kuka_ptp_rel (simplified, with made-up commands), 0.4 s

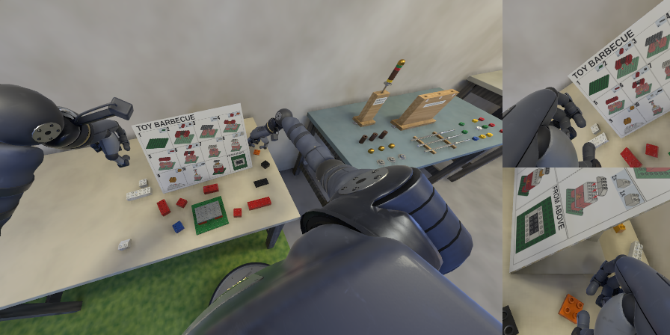R joints 25 38 -3 65 65 -70 -55, 571 -427 35, 0 1 -100, 79 62 0, 12, tips 18 28 106, 17 66 108, 7 43 74, -9 40 66, -21 39 60. L joints 70 22 -52 112 47 -104 52, 522 40 338, 0 0 -100, -97 26 0, 12, tips 18 -28 106, 17 -66 108, 6 -44 74, -10 -40 66, -22 -39 59. Torso joints 700. Base. Head -37 53. Camera 110 -44 663, 48 -36 -80, -60 -80 0

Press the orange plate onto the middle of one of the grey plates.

R: PTP_REL {A1 -0.17, A2 -0.86, A3 -0.16, A4 -2.10, A5 -0.02, A6 1.46, A7 -1.83}
R: GRIP(11.5)
L: PTP_REL {A1 0.00, A2 -0.01, A3 -0.01, A4 -0.05, A5 -0.01, A6 0.02, A7 -0.02}
L: GRIP(12.0)
